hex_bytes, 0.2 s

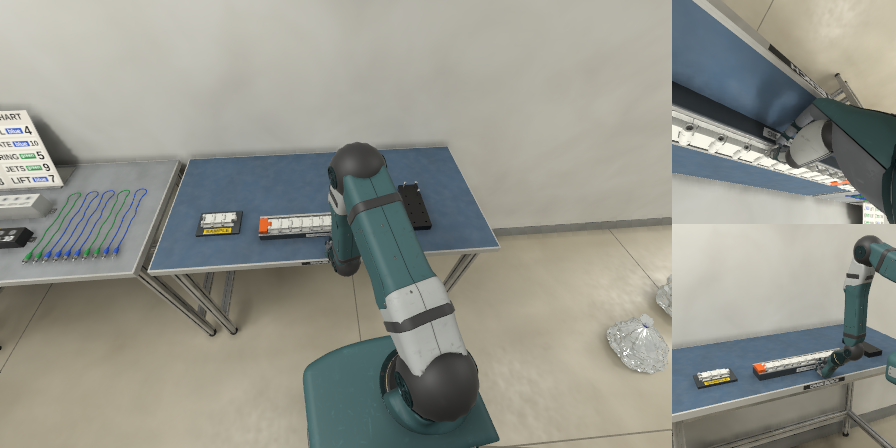R -13 813 585, -10 8 99, -32 94 -11, 0, tips 15 36 125, 16 58 126, 7 45 65. Base. Camera 1713, 0 79 61, 100 0 0

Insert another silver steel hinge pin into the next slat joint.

800800800800800800F4C7FE7CD7F97F38337F9800800800800800800
